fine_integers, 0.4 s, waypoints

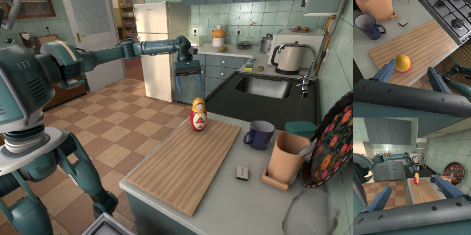R 328 -82 383, 18 98 -7, 95 -16 26, 110. L 465 490 204, 44 -44 -78, -72 -70 0, 80. Camera 821 -163 514, -47 71 -52, 85 53 -4
32819,-8154,38266,-12772,-13814,-14826,11000,46542,49043,20450,25308,-10678,8874,7987

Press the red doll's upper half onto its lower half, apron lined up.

32812,-8180,38265,-12775,-13811,-14829,11000,43165,45022,23850,25274,-10669,8872,7987
